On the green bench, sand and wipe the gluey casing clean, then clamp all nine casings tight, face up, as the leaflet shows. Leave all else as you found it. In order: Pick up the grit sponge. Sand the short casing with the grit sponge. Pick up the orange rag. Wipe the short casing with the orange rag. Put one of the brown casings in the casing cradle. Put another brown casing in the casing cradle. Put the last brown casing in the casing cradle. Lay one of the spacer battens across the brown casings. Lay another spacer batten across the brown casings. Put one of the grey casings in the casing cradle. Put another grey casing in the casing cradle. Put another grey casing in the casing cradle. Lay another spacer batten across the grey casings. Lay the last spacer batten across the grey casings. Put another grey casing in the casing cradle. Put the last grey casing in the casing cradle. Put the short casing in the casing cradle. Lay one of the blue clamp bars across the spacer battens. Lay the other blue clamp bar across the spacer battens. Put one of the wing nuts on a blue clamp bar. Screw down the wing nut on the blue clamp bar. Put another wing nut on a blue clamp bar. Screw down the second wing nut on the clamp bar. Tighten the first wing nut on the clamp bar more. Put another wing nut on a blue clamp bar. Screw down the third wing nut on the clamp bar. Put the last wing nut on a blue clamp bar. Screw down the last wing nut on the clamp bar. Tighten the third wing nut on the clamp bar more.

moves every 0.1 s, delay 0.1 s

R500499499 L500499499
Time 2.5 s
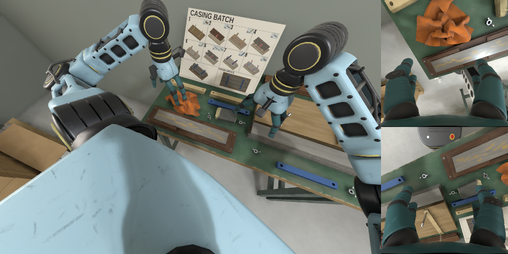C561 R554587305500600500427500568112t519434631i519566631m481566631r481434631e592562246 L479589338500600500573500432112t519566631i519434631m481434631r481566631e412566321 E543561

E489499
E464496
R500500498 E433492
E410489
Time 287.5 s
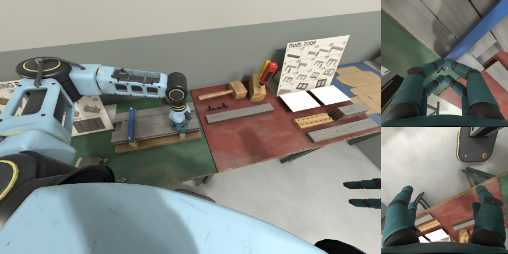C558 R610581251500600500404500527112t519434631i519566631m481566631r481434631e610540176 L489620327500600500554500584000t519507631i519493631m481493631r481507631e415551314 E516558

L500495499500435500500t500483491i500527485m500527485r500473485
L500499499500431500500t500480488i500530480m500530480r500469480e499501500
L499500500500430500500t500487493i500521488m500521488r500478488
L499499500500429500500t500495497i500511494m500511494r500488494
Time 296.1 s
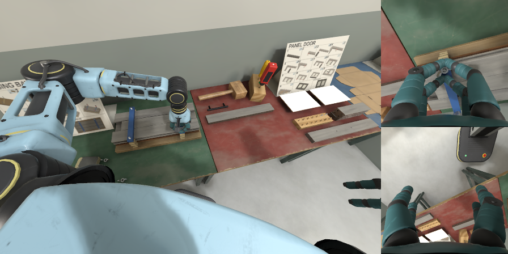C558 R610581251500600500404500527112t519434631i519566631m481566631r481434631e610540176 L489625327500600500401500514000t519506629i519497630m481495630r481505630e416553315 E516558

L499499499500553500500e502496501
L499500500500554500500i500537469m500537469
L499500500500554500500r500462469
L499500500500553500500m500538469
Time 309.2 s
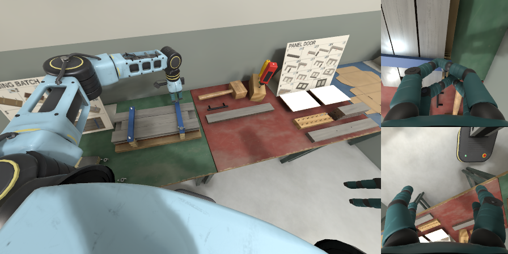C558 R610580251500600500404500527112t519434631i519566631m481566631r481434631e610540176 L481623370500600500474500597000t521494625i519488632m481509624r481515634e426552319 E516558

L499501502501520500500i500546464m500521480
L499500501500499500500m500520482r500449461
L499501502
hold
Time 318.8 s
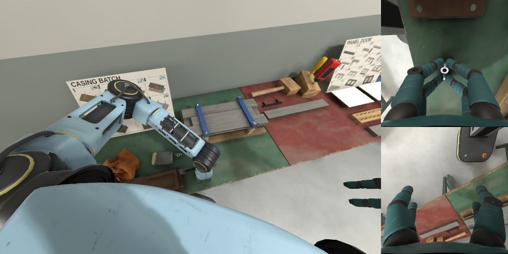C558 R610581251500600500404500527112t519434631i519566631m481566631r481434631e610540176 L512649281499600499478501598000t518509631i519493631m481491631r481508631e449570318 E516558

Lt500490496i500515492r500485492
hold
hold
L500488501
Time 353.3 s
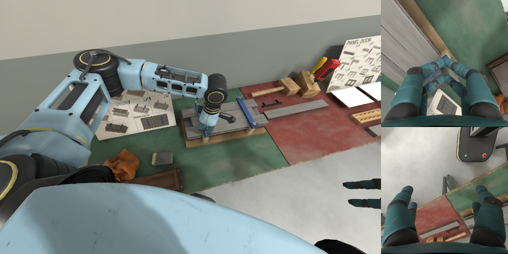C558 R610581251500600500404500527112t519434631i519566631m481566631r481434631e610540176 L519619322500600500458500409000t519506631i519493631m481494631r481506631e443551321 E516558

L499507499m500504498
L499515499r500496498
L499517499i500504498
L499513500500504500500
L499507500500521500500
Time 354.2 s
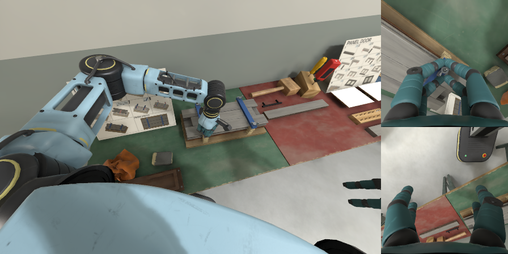C558 R610581251500600500404500527112t519434631i519566631m481566631r481434631e610540175 L519624322500600500427500431000t519506631i519493631m481494631r481506631e444554321 E516558

L499500499501560500500t500488493i500519489m500519489r500481489
L499500499501560500500t500478486i500533476m500533476r500467475e501497500
Re501503501 L499500499501560500500t500473481i500539468m500539467r500461467
L498499499500559500500m500538468e501497500
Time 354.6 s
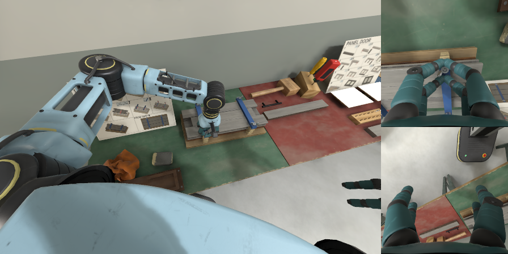C558 R610582251500600500404500527112t519434631i519566631m481566631r481434631e610540175 L519625322500600500400500496000t519505630i519495630m481495630r481505630e444554321 E516558

Re501503502 L498500499500557500500
L499499500500556500500m500538468e502495500
Re501504501 L499500500500555500500
L499500500500555500500
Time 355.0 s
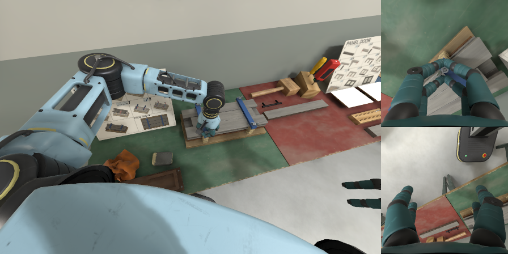C558 R610582251500600500404500527112t519434631i519566631m481566631r481434631e610540175 L519625322500600500421500561000t519504629i519495630m481495630r481505630e444553321 E516558

L499500500501554500500t499474483i500539468m500539468r500461468e501498500
Re501502501 L499500500501554500500
L499500500501555500500e502496500
Re501505500 L499500500500555500500
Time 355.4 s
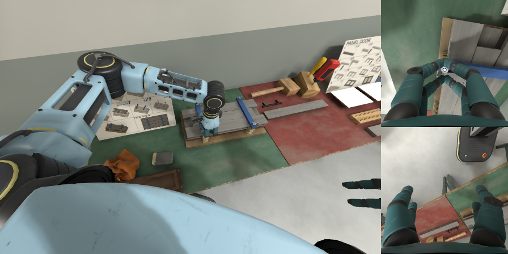C558 R610582251500600500404500527112t519434631i519566631m481566631r481434631e610540176 L519625322500600500474500597000t519504629i519495630m481496630r481505630e444552321 E516558

L499500500500555500500
L499500500500555500500t500479487i500534475m500533475r500466475e501498500
L499500500500555500500i500534476m500533476
L499500500501555500500t500477485i500537472m500536472r500463471
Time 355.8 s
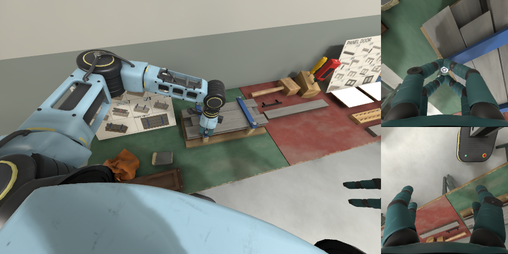C558 R610581251500600500404500527112t519434631i519566631m481566631r481434631e610540176 L519624322500600500539500592000t519503629i519494630m481496630r481505631e444551321 E516558

L499500500501551500500t500479488i500534476m500533476r500466475
L499500500500536500500t500477485i500537471m500536472r500463471
L499500500500519500500t499475483i500540467m500538468r500460467
hold
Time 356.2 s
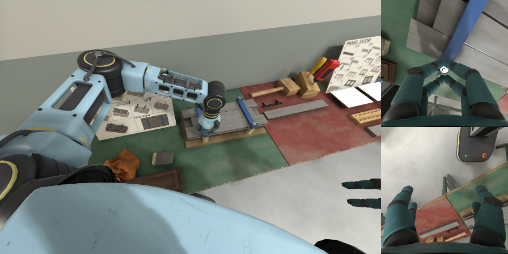C558 R610582251500600500404500527112t519434631i519566631m481566631r481434631e610540176 L519625322500600500584500554000t519503629i519494631m481496630r481505631e444551321 E516558

hold
hold
L499495500500489499500t500475483i500540468r500461467e500494501
L499489500500476499500t500482489i500532478m500530478r500469478
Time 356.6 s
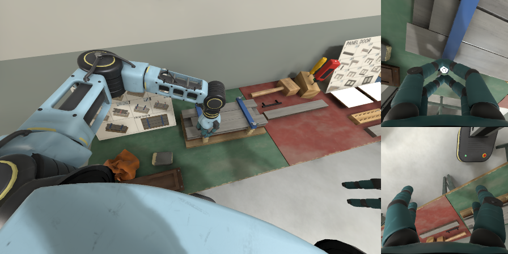C558 R610582251500600500404500527112t519434631i519566631m481566631r481434631e610540176 L519625322500600500587500550000t519503629i519494631m481496630r481505631e445551321 E516558

L499485499500460500500t500495497i500513493m500512493r500488493
L498484499500450500500t500502501i500500501m500499500r500501500
L498489499499440500500t500496498i500510495m500510495r500489495
L499494499499435500500t500485492i500524485m500525485r500475485e500497500
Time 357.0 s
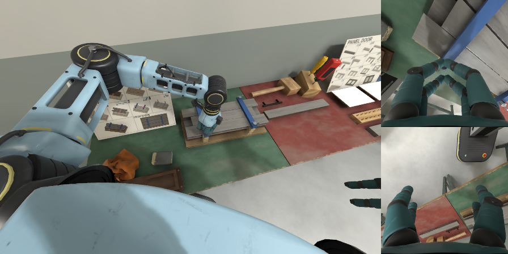C558 R610580251500600500404500527112t519434631i519566631m481566631r481434631e610540176 L519619322500600500561500579000t519505630i519494631m481494631r481506631e444547321 E516558

L499499499499431500500t500481489i500530480m500530481r500470480e501497500
L499500500500430500500t500488494i500520488m500520488r500479488
L499500500500429500500t500495498i500510495m500510495r500489495
L499499499500429500500t500501500i500502498m500502498r500497498
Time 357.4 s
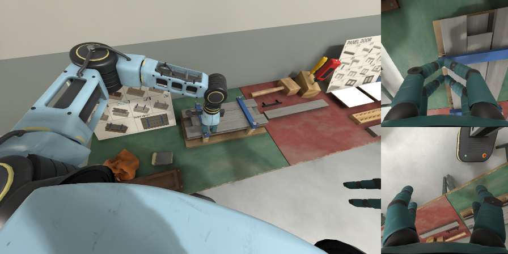C558 R610581251500600500404500527112t519434631i519566631m481566631r481434631e610540176 L519619322500600500485500599000t519505630i519495630m481495630r481505631e444547321 E516558

L499499499500429500500r500498498e501501500
L498500499500430500500i500502498m500502498
L499500499500430500500
L499500499500430500500e500501501
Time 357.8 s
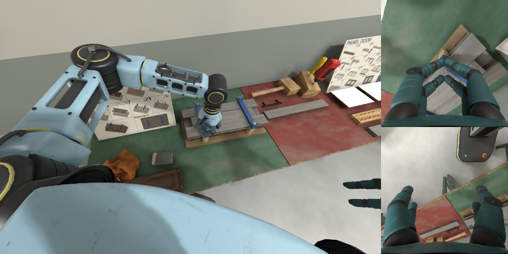C558 R610581251500600500404500527112t519434631i519566631m481566631r481434631e610540176 L519619322500600500416500554000t519507630i519493630m481493630r481507630e444548321 E516558

L499499500500429499500i500503499m500503499
L499499500500429499500e500499501
L498499499500429499500
L498499499500433500500t500500501i500501501m500500501r500500501e500499501
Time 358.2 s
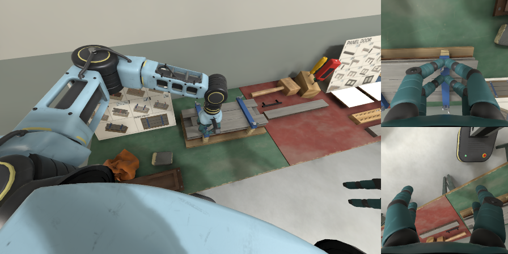C558 R610581251500600500404500527112t519434631i519566631m481566631r481434631e610540176 L519619322500600500404500473000t519507630i519493630m481493630r481506630e444549321 E516558

L498500499500453500500t500502500i500500499m500500499r500500499
L499500500500476500500t500500499i500502499m500501499r500499499
Lt500489494i500517490m500517490r500483490
Lt500479487i500531478m500530478r500469478
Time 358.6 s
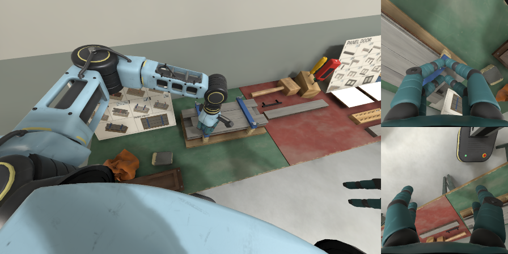C558 R610581251500600500404500527112t519434631i519566631m481566631r481434631e610540176 L518619322500600500437500422000t519508630i519493630m481493630r481507630e444548321 E516558

L499499499t500478485i500533474m500533474r500467473
L499500499t500484491i500525483m500524483r500475483
L499507499t500491495i500516490m500516490r500484490
L499514499t500498499i500507496m500506496r500493496
L499516499t500504501i500498500m500497500r500503500
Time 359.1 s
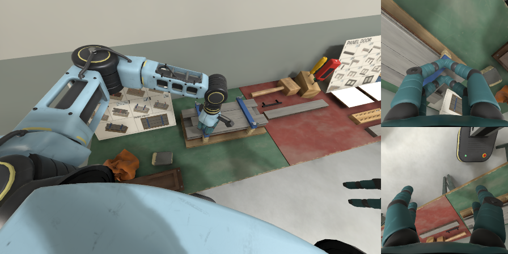C558 R610581251500600500404500527112t519434631i519566631m481566631r481434631e610540176 L519619322500600500438500422000t519505628i519495629m481495629r481505629e444549321 E516558

L499513499500503499500t500504501i500497500
L499507499500517499500
L498503499500534500500t500496498i500507497m500506497r500494497e500499500
L498500499500547500500t500484492i500523486m500522486r500478486
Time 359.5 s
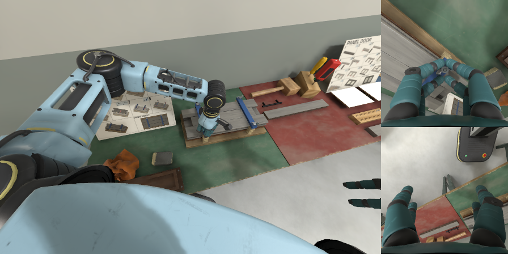C558 R610581251500600500404500527112t519434631i519566631m481566631r481434631e610540175 L519624322500600500434500425000t519509629i519493629m481492629r481508629e444551321 E516558

L499500499500552500500t500475484i500534473m500533473r500467473
L499499500500553500500t500479486i500530476m500530476r500470476e500498500
L499499500500554500500t499477486i500532474m500532475r500468474
L499499499500554500500r500467474
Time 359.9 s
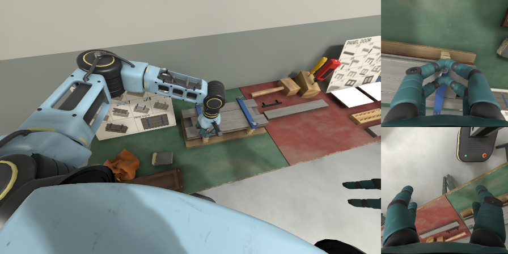C558 R610581251500600500404500527112t519434631i519566631m481566631r481434631e610540175 L519625322500600500403500474000t520506628i519496627m481495627r481505627e444551321 E516558

L499499499500554500500t499477486i500533474m500533475e500498500
Re501503501 L499500499500554500500r500466474
L499500500500554500500e502497500
Re501503501 L499500500500554500500i500534473m500533474r500465473
